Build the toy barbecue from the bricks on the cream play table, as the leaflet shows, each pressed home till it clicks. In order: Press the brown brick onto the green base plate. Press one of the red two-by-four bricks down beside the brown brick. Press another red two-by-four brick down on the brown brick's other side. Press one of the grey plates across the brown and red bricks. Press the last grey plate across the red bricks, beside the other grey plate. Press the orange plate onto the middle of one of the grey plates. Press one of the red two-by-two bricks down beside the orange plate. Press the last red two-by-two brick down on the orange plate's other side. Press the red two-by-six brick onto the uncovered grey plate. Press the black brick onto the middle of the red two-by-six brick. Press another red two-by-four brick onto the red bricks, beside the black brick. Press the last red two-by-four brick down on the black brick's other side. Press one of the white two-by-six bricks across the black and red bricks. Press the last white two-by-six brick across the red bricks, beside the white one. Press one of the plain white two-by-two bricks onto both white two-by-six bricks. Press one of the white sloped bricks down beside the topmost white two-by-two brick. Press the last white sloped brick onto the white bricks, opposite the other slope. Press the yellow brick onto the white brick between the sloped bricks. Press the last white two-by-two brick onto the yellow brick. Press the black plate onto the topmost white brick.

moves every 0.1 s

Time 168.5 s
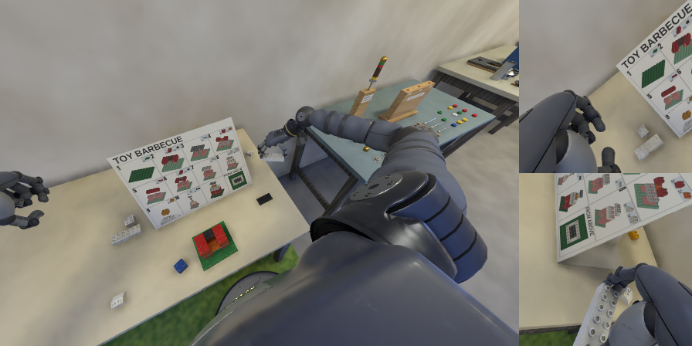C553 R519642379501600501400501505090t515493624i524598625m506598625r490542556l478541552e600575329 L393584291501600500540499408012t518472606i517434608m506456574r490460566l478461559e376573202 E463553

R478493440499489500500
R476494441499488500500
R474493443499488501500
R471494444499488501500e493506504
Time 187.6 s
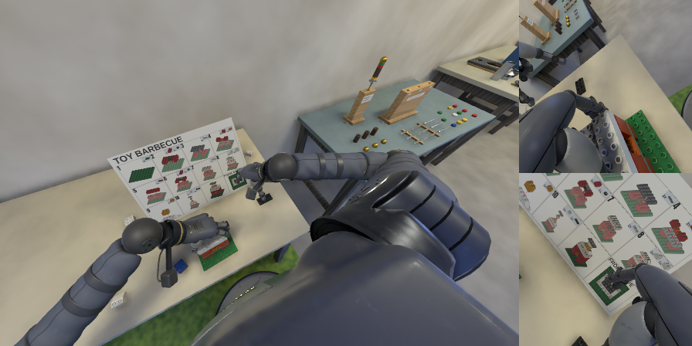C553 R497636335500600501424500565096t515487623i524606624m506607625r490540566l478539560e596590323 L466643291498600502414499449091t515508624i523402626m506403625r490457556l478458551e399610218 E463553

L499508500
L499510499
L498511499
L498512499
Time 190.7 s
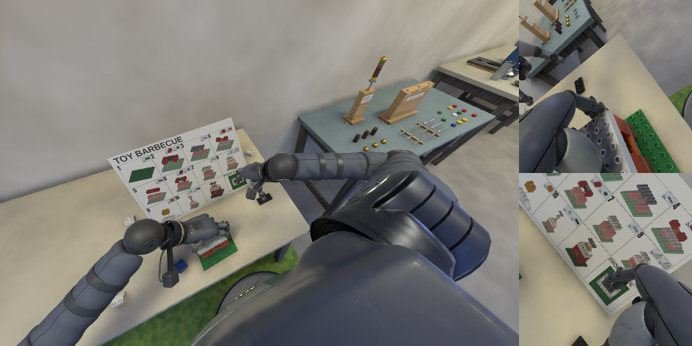C553 R497636336500600501424500565096t515487623i524606624m506607625r490540566l478539560e596590324 L466644292498600502414500449091t515509624i523402626m506403625r490457556l478458551e399610218 E463553

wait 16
L499506500498500499500t501472504i500511502m500514500
L500502500497501498500t500489502i500504501m500505500
L500502500t500501500i500499500m500499500
Lt500502500i500498500m500498500
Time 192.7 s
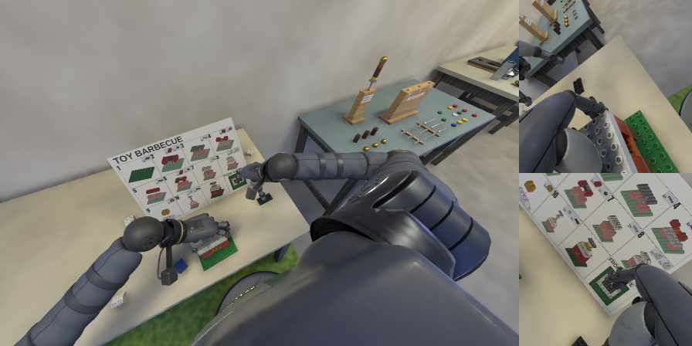C553 R497636335500600500424500565096t515487623i524606624m506607625r490540566l478539560e597590323 L466644291499600500414499449094t516510624i523401626m506402625r490457556l478458551e400610218 E463553

L500501499500500499500t499502499i500497499m500497500
L500498500t500501499i500498499m500496500
L500491500t500501500i500497499m500493500r500500503l500501501
L500485500i500494498r500501504l501502505
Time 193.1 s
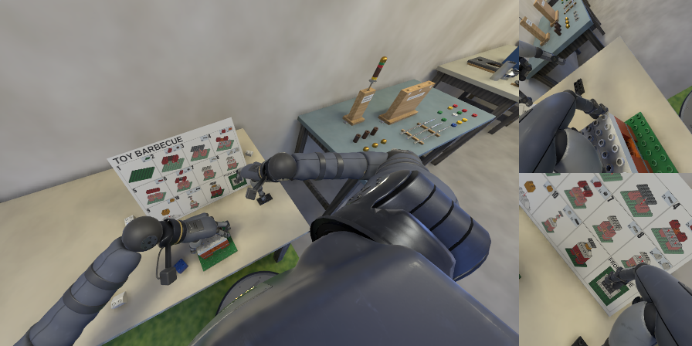C553 R497636335500600501424500565096t515487623i524606624m506607625r490540566l478539560e597590323 L466643291500600500414500449096t515513622i523401626m506397625r490457557l478458551e399610218 E463553

L500483500r500502507l500502504
L500485500l501502504
L500491500t500499500r499500503l500501504
Lr500500502
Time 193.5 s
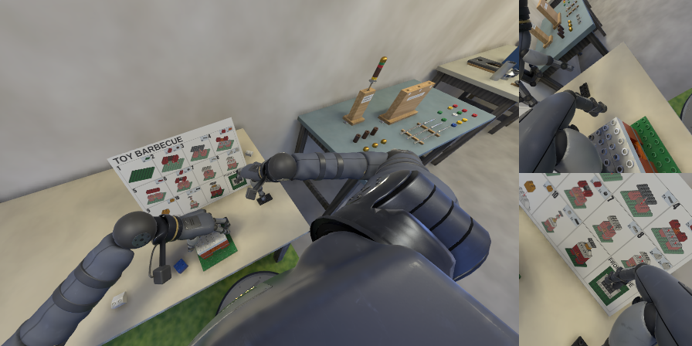C553 R497636335500600501424500565096t515487623i524606624m506607625r490540566l478539560e596590323 L466637291500600500414500449096t515513623i523397625m506394625r490459563l479461557e398608220 E463553

L500500500r500500502l500500503
hold
Lr500501501
Lr500501501
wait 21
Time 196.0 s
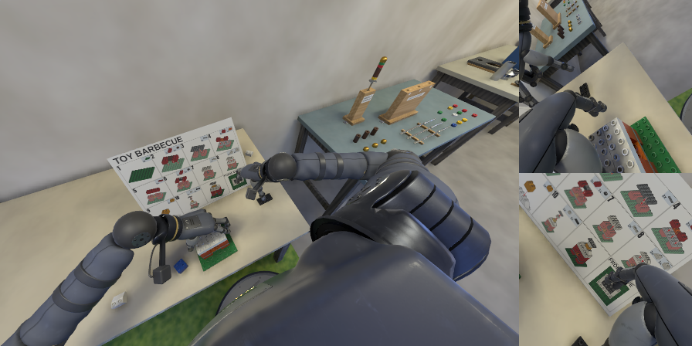C553 R497636335500600501424500565096t515487623i524606624m506607625r490540566l478539560e597590323 L466637291500600500414500449096t515512623i523396625m506394625r490460566l478461560e398608220 E463553

R510495508500502500500 L493493496500497500500t500487502i501507501m500509501
R521491517500505500500 L484486492500494500500t500482502i501512501m500513501
R532493525500508500500 L468484489500488500500t500484501i500509500m500512500
R538498530500511500500 L453485489500482500500t500489500i500504498m500511500
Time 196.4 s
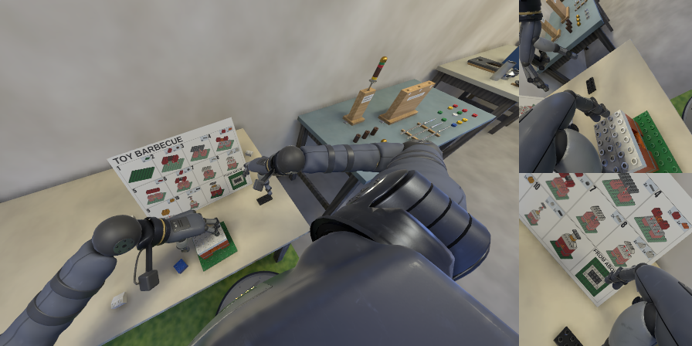C553 R505633342500600501429500570096t515487623i524606624m506607625r490540566l478539560e604579323 L458632288500600500419500441074t515496625i524408627m506406626r490460566l478461560e394605214 E463553

R533502526500509500500 L445488493500477500500t500495500i500506499m500511500
R523505518500506500500 L443492499499474500500t500493500i500510500m500512500
R512506510 L442496506499471500500i500511500m500505500
R505505505 L443499512500469501500i500504500m500504500
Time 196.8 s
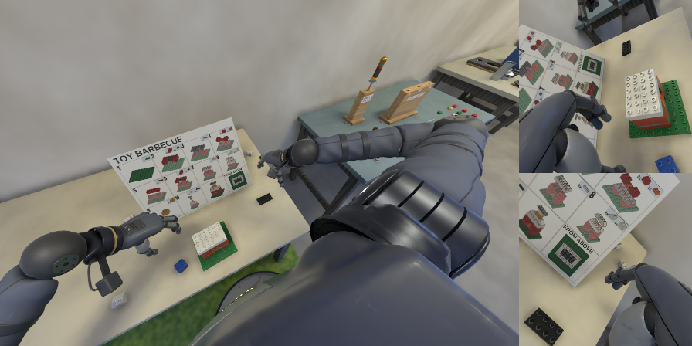C553 R516635351500600500436500577096t515487623i524606624m506607625r490540566l478539560e609564323 L434628288501600499448500415055t515488625i524417626m506418626r490460566l478461560e387597198 E463553

R502503501 L444502516500468501500t500501500m500501500
L446505518500468501500t500496500i500501500m500504500r500500499l501500499
R500500500 L447508521500468501500t500499500m500501500r500499500l501500500
L448511525500468501500t500496499i500503499m500502499r500500499
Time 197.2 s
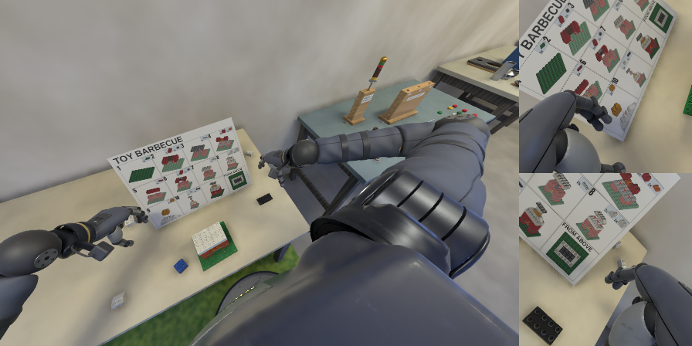C553 R516636351500600501436500577096t515487623i524606624m506607625r490540566l478539560e609564322 L409630296501600500494500400050t515485625i524419626m506421626r490460566l479461559e387597196 E463553

L450514528500469501500t500501500i500501500m500499500r500500501
L453518529500472501500
L456524528500475501500
L461528527500479501500
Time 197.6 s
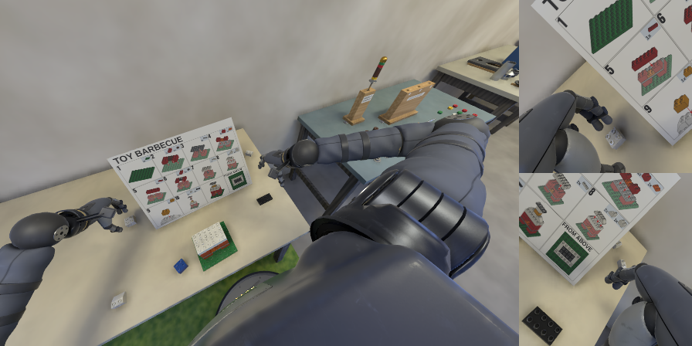C553 R516636351500600501436500577096t515487623i524606624m506607625r490540566l478539560e609564322 L388638308501600499537499407051t515486625i524420626m506420626r490460566l479461560e391602206 E463553

L471530523500484501500
L481531517500489501500e508508518
L490527510500494501500
L496520505
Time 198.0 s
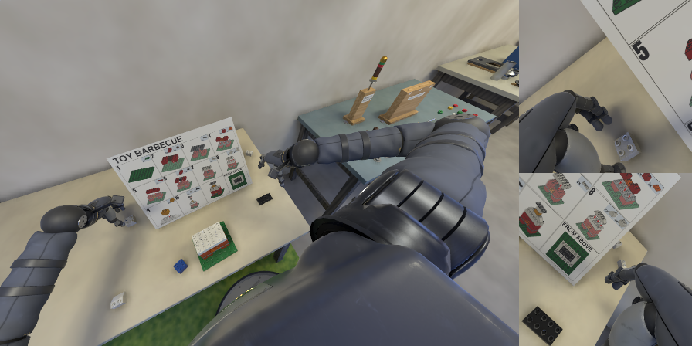C553 R516635351500600500436500577096t515487623i524606624m506607625r490540566l478539560e609564322 L378650315501600499553499415051t515486625i524420626m506420626r490460566l479461560e394605214 E463553

L499512502501499501500
L500506500
L501502501
L501501501
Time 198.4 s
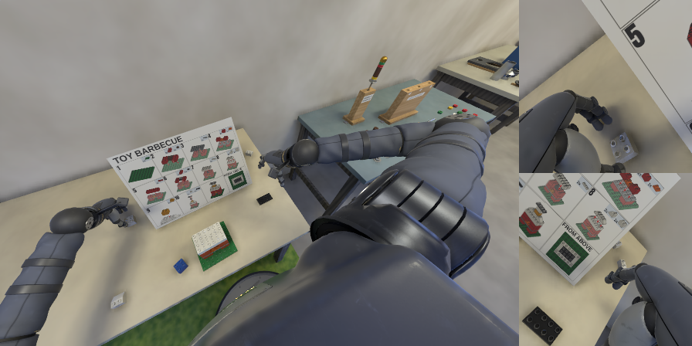C553 R516635351500600501436500577096t515487623i524606624m506607625r490540566l478539560e609564322 L378653316500600500554500416051t515486625i524420626m506420626r490460566l479461560e396607214 E463553

hold
hold
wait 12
L500506500t500495500i500505500m500505500
L500512500
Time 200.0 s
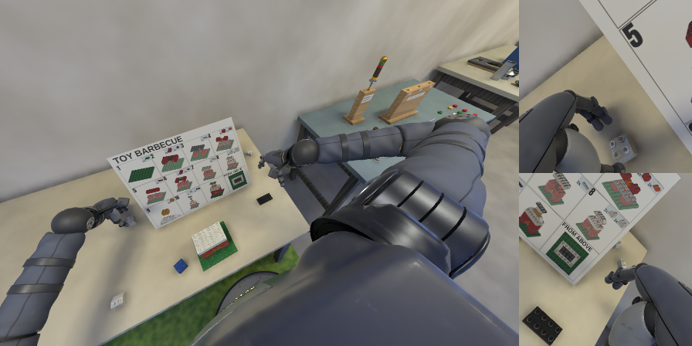C553 R516635351500600501436500577096t515487623i524606624m506607625r490540566l478539560e609564322 L378654316500600500554500416049t515485625i524421626m506421626r490460566l479461560e396607215 E463553

L501515500t500495500i500506500m500505500
L500513500t500496500i500506500m500505500
L500510500t500496500i500506500m500505500
L500506500t500496500i500506500m500506500
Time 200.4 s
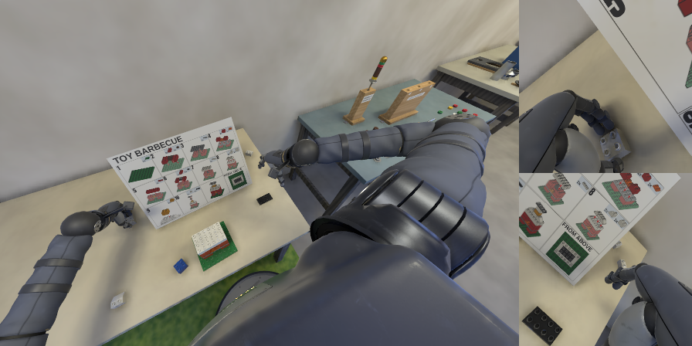C553 R516635351500600500436500577096t515487623i524606624m506607625r490540566l478539560e609564322 L378660316500600500554500416036t515479625i524429626m506429626r490460566l479461560e397609215 E463553

Lt500495500i500506500m500506500
Lt500495500i500506500m500506500
Lt500500499i500501500m500506500
Lt501489497i499506498m500505498r500500499l500499499
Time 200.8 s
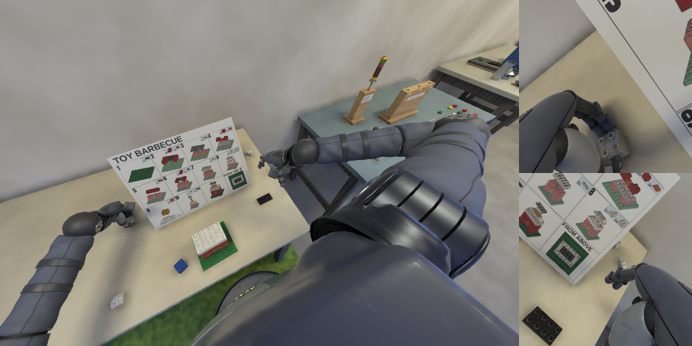C553 R516635351500600501436500577096t515487623i524606624m506607625r490540566l478539560e609564322 L378661316500600500554500416029t515478625i524434626m506434626r490460566l479461560e398609215 E463553

Lt502476493i498511496m500509495r500500497l500500498
Lt503467489i498514495m499512493l500500497
Lt503469490r500500497l501500497
Li498515495m499513495r500500497
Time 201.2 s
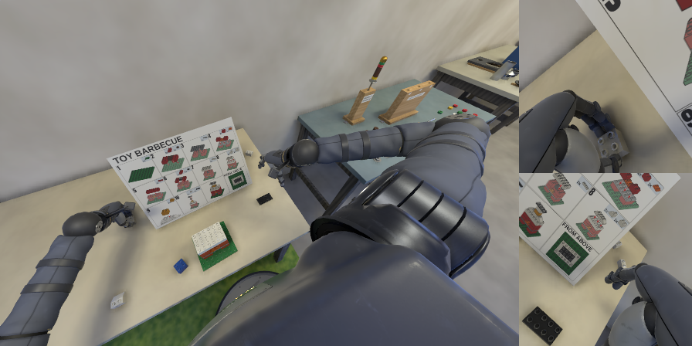C553 R516635351500600500436500577096t515487623i524606624m506607625r490540566l478539560e609564322 L378661316500600500554500416026t515475624i523435625m506435625r490460563l479461557e398609215 E463553

Lr500500497l501499498
Lr500500497l500500498
hold
Lr500500497l500500498
hold
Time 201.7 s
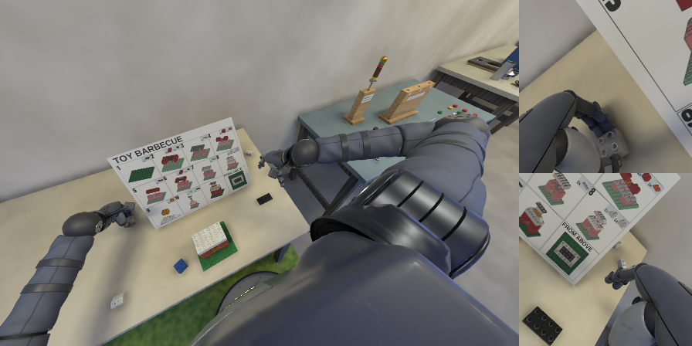C553 R516635351500600500436500577096t515487623i524606624m506607625r490540566l478539560e609564322 L378661316500600500554500416026t515475624i523435625m506435625r490460559l479460553e398609215 E463553

hold
Lr499499498l500499499
hold
hold
Lr500498499l500499499
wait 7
L500489499
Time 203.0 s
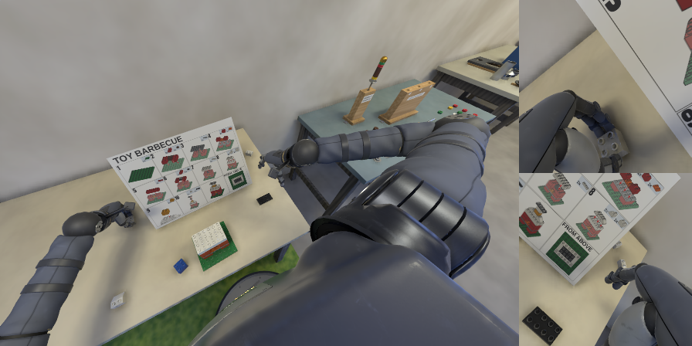C553 R516635351500600501436500577096t515487623i524606624m506607625r490540566l478539560e609564322 L378661316500600500554500416026t515475624i523435625m506435625r490458556l478459551e398609215 E463553

L501476499
L507461495
L516452488
L526454480
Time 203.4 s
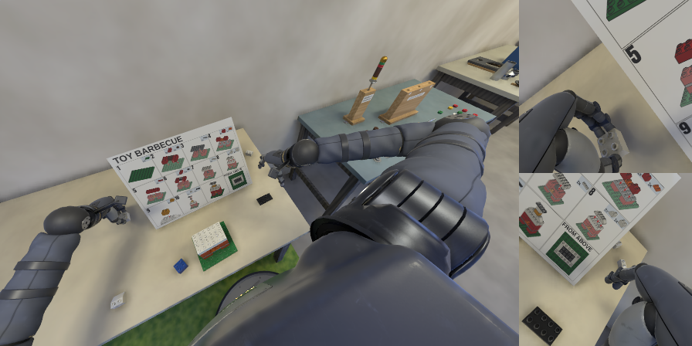C553 R516635351500600500436500577096t515487623i524606624m506607625r490540566l478539560e609564322 L382645313500600500554500416026t515475624i523435625m506435625r490458556l478459551e394606212 E463553

L537463475t502470490
L544472472e497498484
L548478472e500500487
L551482474499501499500
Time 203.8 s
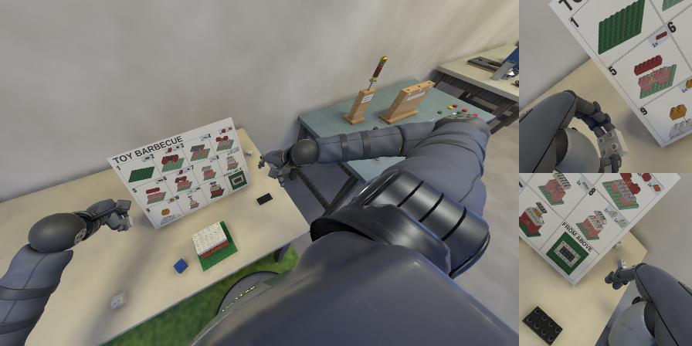C553 R516635351500600500436500577096t515487623i524606624m506607625r490540566l478539560e609564322 L400632302500600501554501416026t514475624i523435625m506434625r490458556l478459551e393605205 E463553

L554486475
L556490478499501500500
L558493482
L559496486
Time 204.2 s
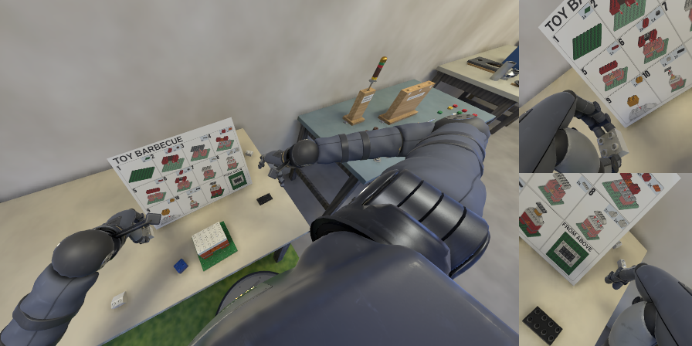C553 R516635351500600501436500577096t515487623i524606624m506607625r490540566l478539560e609564322 L424627292500600500553500415026t514475624i523435625m506434625r490458556l478459551e398611207 E463553

L560500491499501499500
L560503497e529519532
L558506503500501500500e532517534
L550508508e532514530
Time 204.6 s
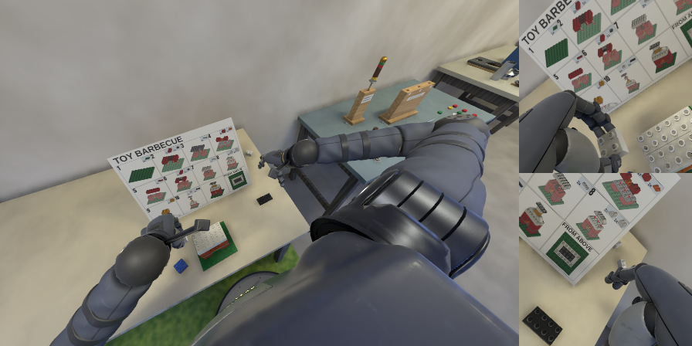C553 R516635351500600501436500577096t515487623i524606624m506607625r490540566l478539560e609564322 L449628290500600500552500415026t514475624i523435625m506434625r490458556l478459551e411619220 E463553

L540511511e528510524
L528512510499501499500
L517511508
L508508505
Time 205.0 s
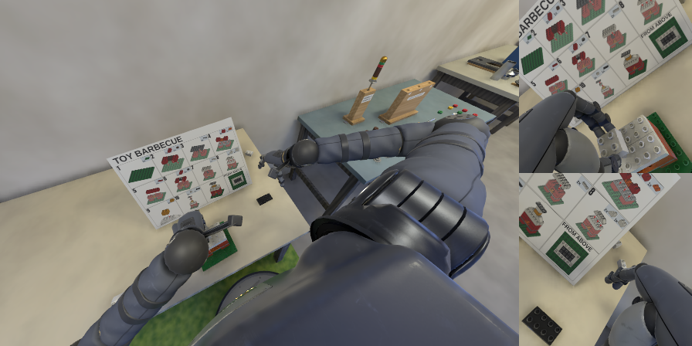C553 R516635351500600500436500577096t515487623i524606624m506607625r490540566l478539560e609564322 L463633294500600499551499414026t514475624i523435625m506434625r490458556l478459551e420622227 E463553

L502505502
hold
hold
hold
L500500500
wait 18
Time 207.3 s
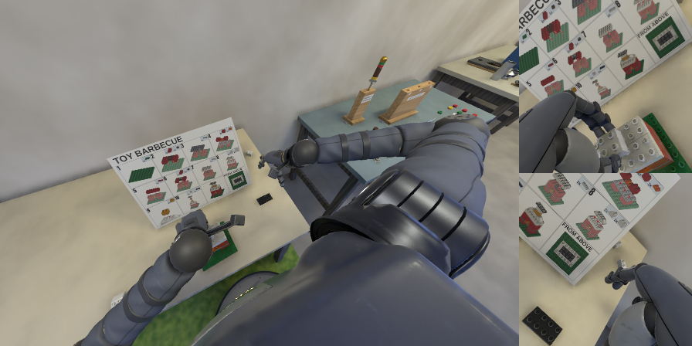C553 R516635351500600500436500577096t515487623i524606624m506607625r490540566l478539560e609564322 L463634295501600499551499414026t514475624i523435625m506434625r490458556l478459551e421622227 E463553

L499503499501499500500
L499506499
L500507499501499500500
L500506500
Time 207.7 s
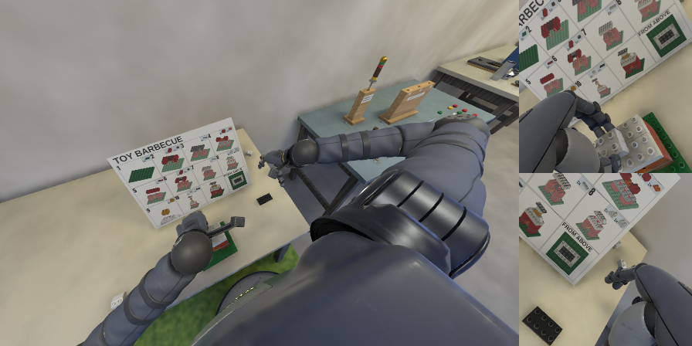C553 R516635351500600500436500577096t515487623i524606624m506607625r490540566l478539560e609564322 L463636295501600501552500415026t514475624i523435625m506434625r490458556l478459551e421623225 E463553

L499505500
L499505500
L500505500
L500506500
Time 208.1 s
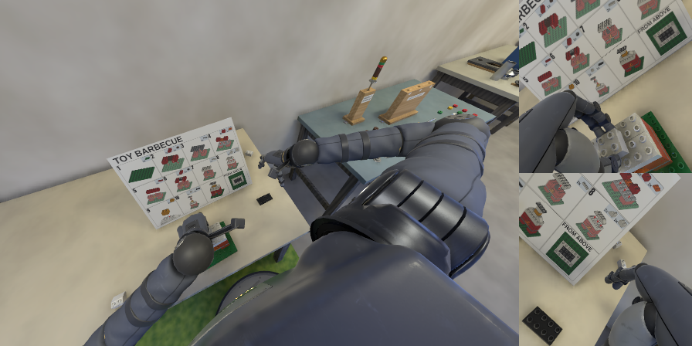C553 R516635351500600501436500577096t515487623i524606624m506607625r490540566l478539560e609564322 L463638295501600501552501415026t514475624i523435625m506434625r490458556l478459551e421623224 E463553

L500507500t505470490
L499508499
L499508499
L500508500
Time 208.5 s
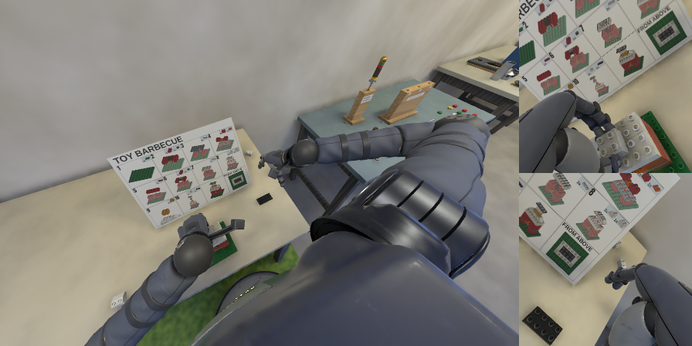C553 R516635351500600501436499577096t515487623i524606624m506607625r490540566l478539560e609564323 L463639295501600502552501415026t514475624i523435625m506435625r490458556l478459551e420623223 E463553

hold
hold
hold
L500508499
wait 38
Lt506470489m500512495
hold
hold
hold
L500508500
hold
hold
hold
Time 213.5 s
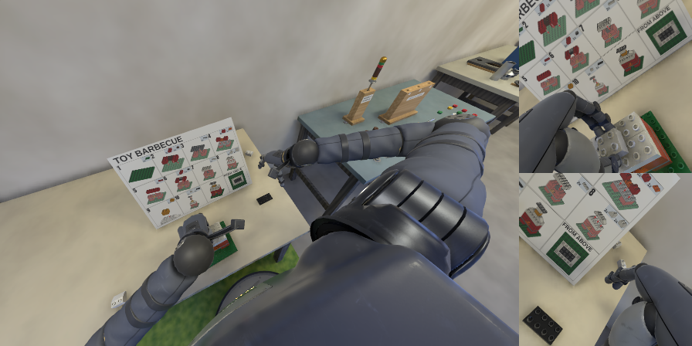C553 R516635351500600501436499577096t515487623i524606624m506607625r490540566l478539560e609564323 L463639295501600502552501415026t514475624i523435625m506435624r490458556l478459551e420624223 E463553

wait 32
Rt500507501i500495501m500497500 L500504500t505474492i499512496m499510497
Rt500516501i500484501m500489500 L500501500498500501500t502489498i500505499m500504499
Rt500516501i500484501m500487500 L500501501t500501500i499500500m500500499
Rt500514500i500487500m500488500 Lt500502500i499498500m500499500
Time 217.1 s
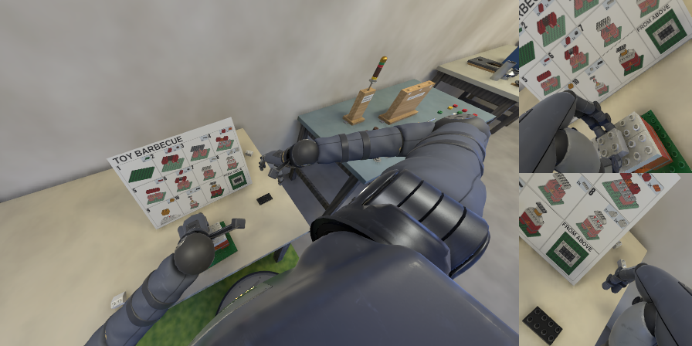C553 R516635351500600500436500577078t515501624i523592625m506597625r490540566l478539560e609564322 L463639295500600500552500415028t515477624i523434625m506434625r490458556l478459551e421623224 E463553

Rt500513500i500488500m500488500 L500500500t500502500i500497500m500497500
Rt500507500i500494500m500488500 L500497500t500503500i500496500m500496500
Rt500505500i500495500m500490500 L500487500t500509500i500489500m500489500r500500503l500500502
Rt501507500i500497500m500499500r500500499l500501499 L497476500501501500500i500489500m500490500r500501504l500501503e496494513
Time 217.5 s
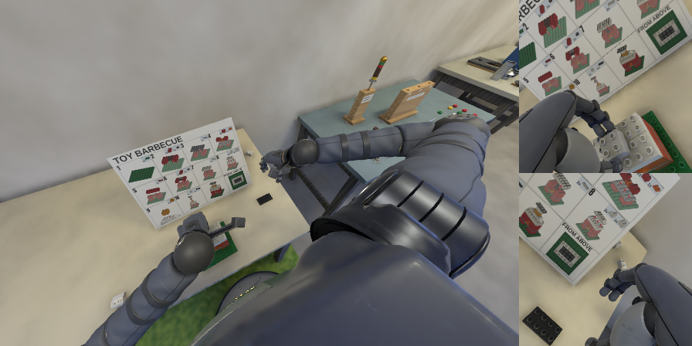C553 R516635351500600501436500577055t515512624i523582625m506582625r490540566l478539560e609564322 L463636295500600500552500415038t514481624i523428625m506428625r490458557l478459551e421623225 E463553

Rt500502500i500498500m500498500r500499500 L481470502500508500500t501505500r500503504l501502506
Rt501505500i500497500m500496500r500500499 L462473504499516500500m500497500r500501505
Rt500498500i501500500m500497500r500500501l501500501 L447486500500524500500r500501505l500500503
L441500492500530500500r500500504l500500502
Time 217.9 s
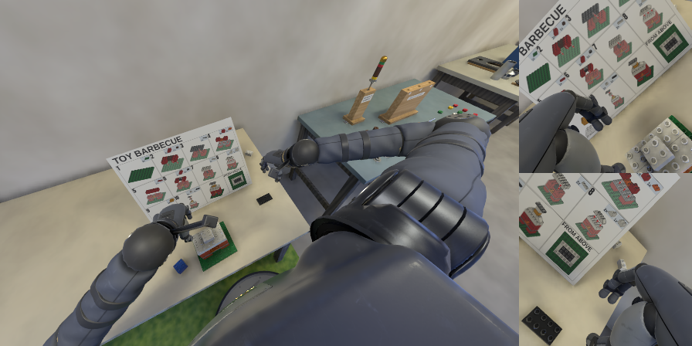C553 R516635351500600500436500577047t515517624i524579625m506579625r490540565l478539559e609563322 L448626296499600500532500405051t515487624i523421625m506421625r490460563l479460557e406615220 E463553

Ri500501500 L442508484500534500500l500500502
L447512478500536500500
L452515473500536499500r500500501
L456516470500535499500
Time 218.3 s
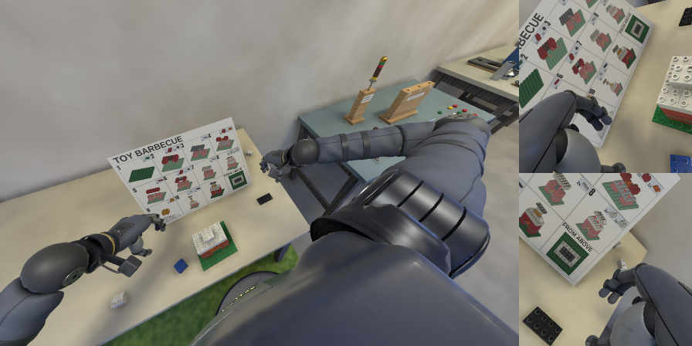C553 R516635351500600501436500577050t515514624i524580625m506579625r490540567l479539560e609563322 L425631287499600499479499402051t515487624i523421625m506421625r490460566l478460559e387596192 E463553

L460517468501534499500e485455459
L462519465500533499500
L464522460500532499500
L467524455500532499500
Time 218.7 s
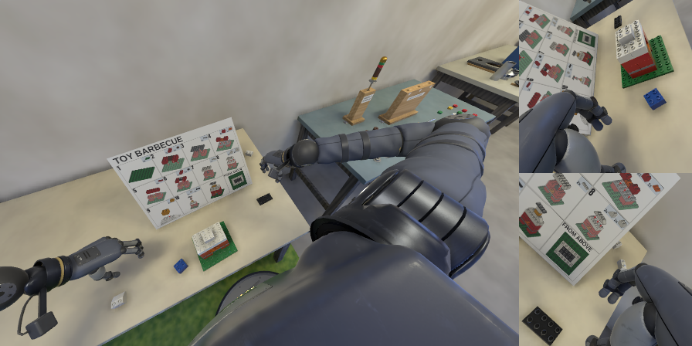C553 R516635351500600501436500577051t515514624i524580625m506579625r490540567l479539560e609564322 L408639272499600500434500425051t515487624i523421625m506421625r490460566l478460559e383581177 E463553

L472525456500528500500
L478525461500522500500
L486523471500515500500
L492519481499509500500
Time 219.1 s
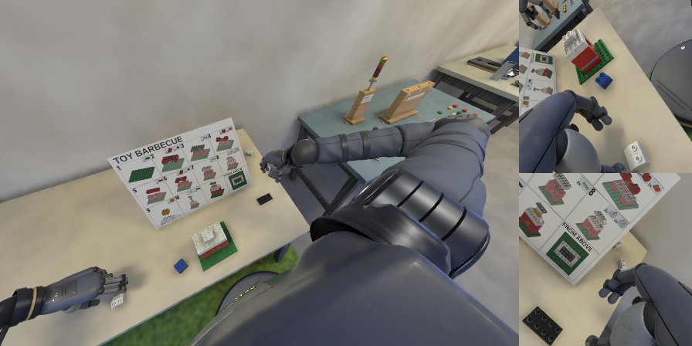C553 R516635351500600501436500577051t515514624i524580625m506579625r490540567l479539560e609564322 L398649255500600501413501450051t515487624i523421625m506421625r490460566l478460559e384578172 E463553

L497514490499505500500
L499508496
L500504499
hold
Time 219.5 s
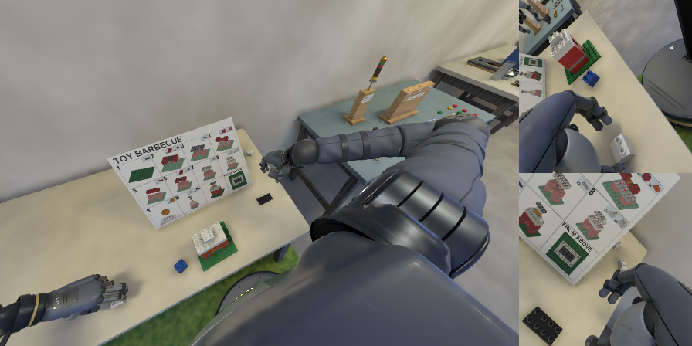C553 R516635351500600500436500577051t515514624i524580625m506579625r490540567l479539560e609564322 L397653253500600501411500454051t515487624i523421625m506421625r490460566l478460559e385579171 E463553

hold
hold
L501506501t500495500i501505500m500504500
L501513501
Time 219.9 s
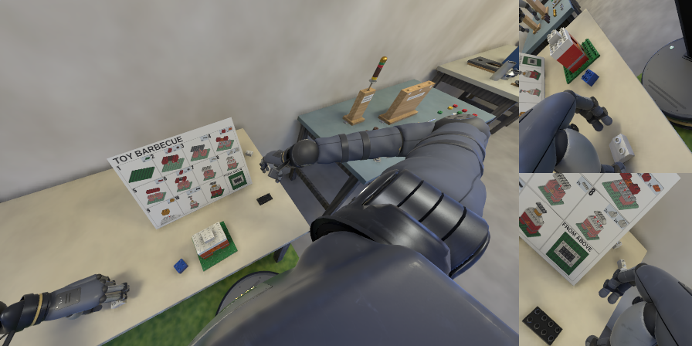C553 R516635351500600501436500577051t515514624i524580625m506579625r490540567l479539560e609564322 L398655253500600500411500454047t515484624i524423625m506423625r490460566l478460559e385579172 E463553

L500516501t500495500i500505500m500504500
L500515500t500496500i500505500m500504500
L500511500t500496500i500505500m500504500
L500506500i500505500m500504500
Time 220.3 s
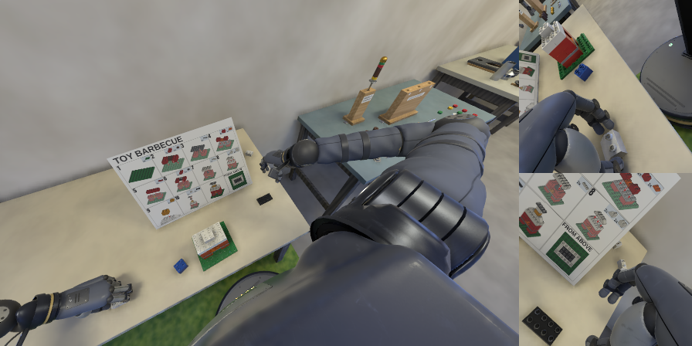C553 R516635351500600501436500577051t515514624i524580625m506579625r490540567l479539560e609564322 L398661253500600500411500454036t515479624i524429625m506428625r490460566l478460559e386583173 E463553

Lt500497500i500505500m500504500
Lt500497500i500505500m500504500
L500500500t500496500i500505500m500504500
Lt500501500i499500500m500504500
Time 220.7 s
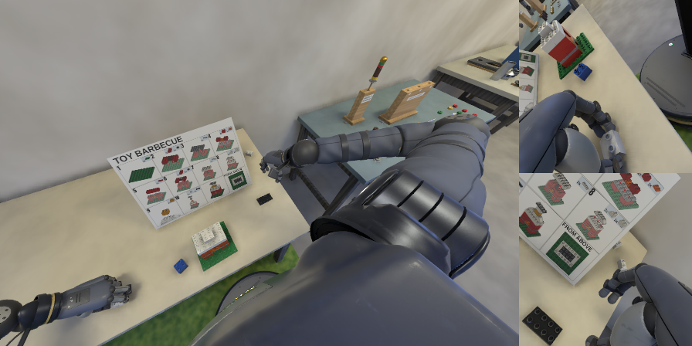C553 R516635351500600501436500577051t515514624i524580625m506579625r490540567l479539560e609564322 L398661253500600500411500454030t515477624i524434626m506432625r490460566l478460559e386583173 E463553

L500498500i500499500m500504501
L500488500t500494499i499504499m500501500
L501476502500499500500t501480496i499510498m500505498r500500498l501500498
L504463512499493500500t502471491i498515496m500510495r500500497
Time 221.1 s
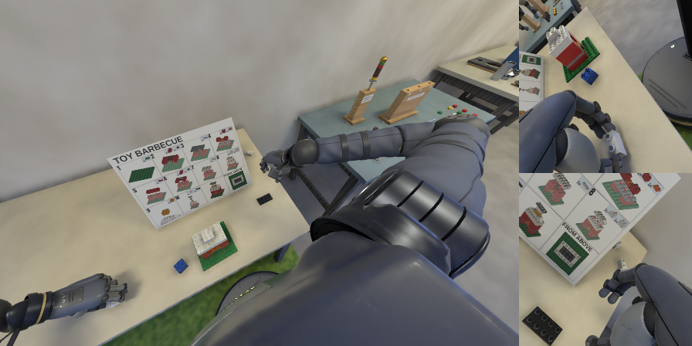C553 R516635351500600501436500577051t515514624i524580625m506579625r490540567l479539560e609564322 L398654254500600500412500452027t515476624i524434626m506433625r490460565l479460558e385581172 E463553

L509455525499486500500t503470490i498515495m500513494r500500497l501500497
L517459536500479500500t503470490i498517494m499514494r500500497
L523468543500473500500t503471490r500500497l500500498
L527475543500469500500r500500497l500500498
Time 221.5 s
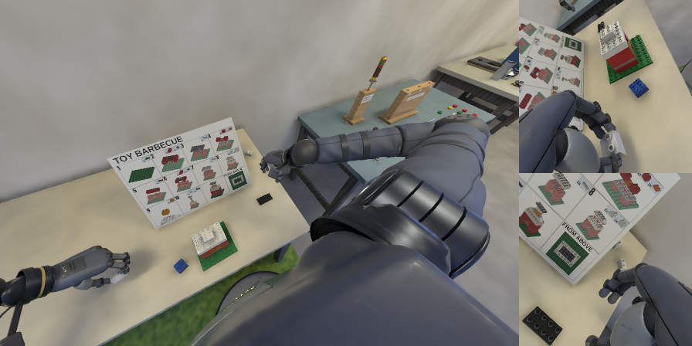C553 R516635351500600501436500577051t515514624i524580625m506579625r490540567l479539560e609564322 L406637270499600499433499425026t515475624i524435625m506434625r490460561l479460555e383579175 E463553

L530480539500467500500r500500497l500500498
L534484535500466500500e504527523
L537487532501465500500r500499497l500499498e510537530
L540490527501465500500
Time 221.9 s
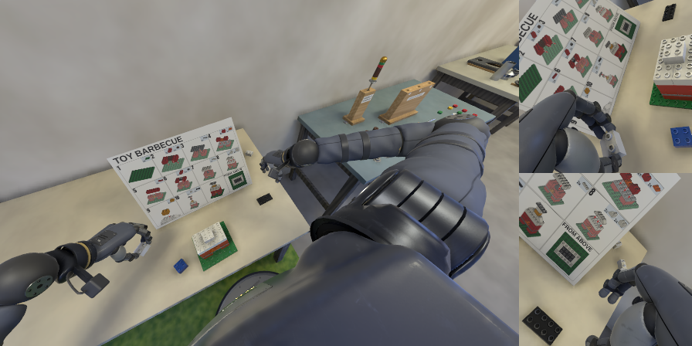C553 R516635351500600501436500577051t515514624i524580625m506579625r490540567l479539560e609564322 L421631285500600499479499402026t515475624i524435625m506434625r490460558l479460553e385590186 E463553

L543491524500465500500
L548493519500465501500r499499499l500499499
L553496513500465501500
L552499505500470500500
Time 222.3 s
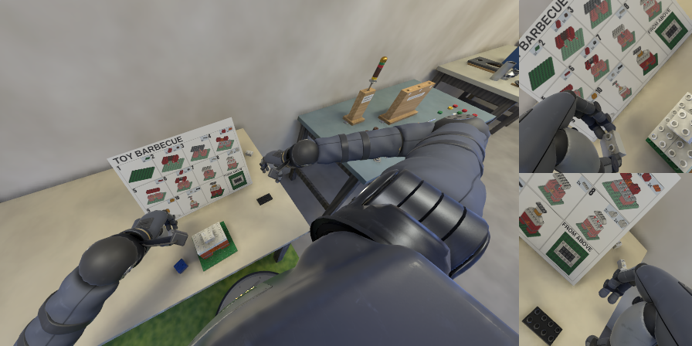C553 R516636351500600500436500577051t515514624i524580625m506579625r490540567l479539560e609564322 L443628292500600500530500405026t515475624i524435625m506434625r490459557l478458552e398610210 E463553

L547502499500477500500t504471490r500498499l500500499
L535507495500484501500
L523509494499490501500
L512508496499495500500
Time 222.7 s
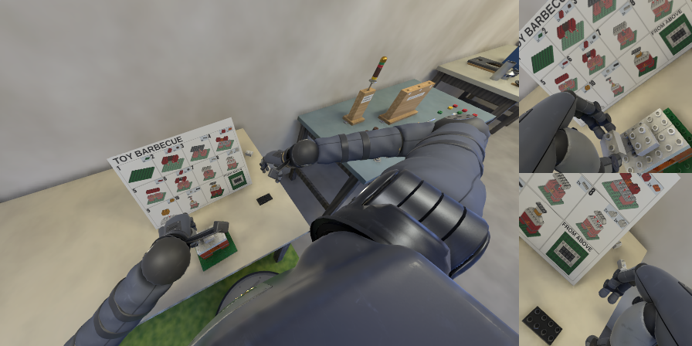C553 R516636351500600501436500577051t515514624i524580625m506579625r490540567l479539560e609564322 L456630291500600500550501413026t515475624i524435625m506434625r490457556l478459551e414620222 E463553

L505505498
L501503500
L500501500
hold
hold
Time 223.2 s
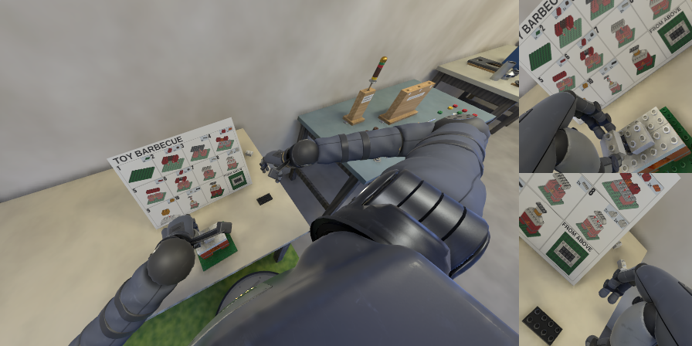C553 R516636351500600500436500577051t515514624i524580625m506579625r490540567l479539560e609564322 L457631291500600500550500414026t515475624i524435625m506434625r490457556l478459551e415621222 E463553

L499504500501497500500
L499508501502495500500
L499509501501496500500
L500509500
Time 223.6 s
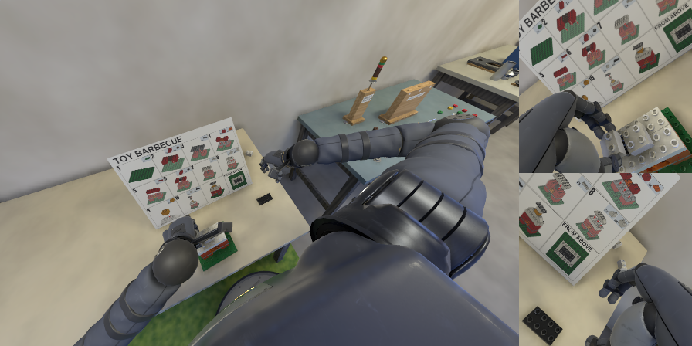C553 R516636351500600500436500577051t515514624i524580625m506579625r490540567l479539560e609564322 L456634291500600502555501416026t515475624i524435625m506434625r490457556l478459551e416622220 E463553

L501509500
L501509501
L501507501
L500505500
